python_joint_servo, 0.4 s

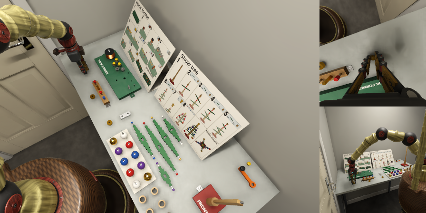R joints -48 40 28 67 0 44 74, 499 518 23, 0 1 -100, 45 89 1, 14. Torso joints 244. Base. Camera 350 -272 877, 32 33 -89, 73 -69 1
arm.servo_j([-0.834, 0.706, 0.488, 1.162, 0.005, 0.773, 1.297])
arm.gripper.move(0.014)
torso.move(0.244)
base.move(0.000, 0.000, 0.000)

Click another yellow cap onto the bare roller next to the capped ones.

arm.servo_j([-0.811, 0.661, 0.466, 1.176, 0.002, 0.834, 1.158])
arm.gripper.move(0.000)
